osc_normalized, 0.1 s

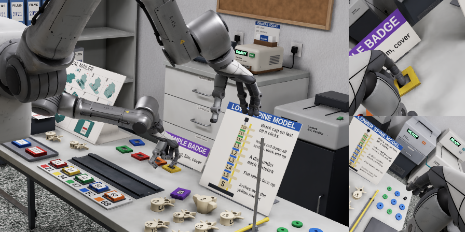R 487 -427 401, 0 0 -100, 100 0 0, 104, tips 9 -10 133, 25 112 135, 7 113 135, -11 113 131. L 741 120 19, -17 1 -99, -98 3 17, 34, tips 14 -16 125, 16 -85 126, 7 -47 80, -11 -43 71. Base. Camera -470 -1332 782, 62 73 -29, 77 -64 5

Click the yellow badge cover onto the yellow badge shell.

[0.000, 0.000, 0.000, 0.000, 0.000, 0.000, -1.00, 0.000, 0.000, 0.000, 0.000, 0.000, 0.000, 0.000, 0.000, 0.000, 0.000, 0.000, 0.000, 0.020, -0.002, 0.037, 0.000, -0.045, 0.000, 0.34, 0.000, 0.000, 0.000, 0.000, 0.000, 0.000, 0.000, 0.000, 0.000, 0.000, 0.000, 0.000, 0.000, 0.000, 0.000]
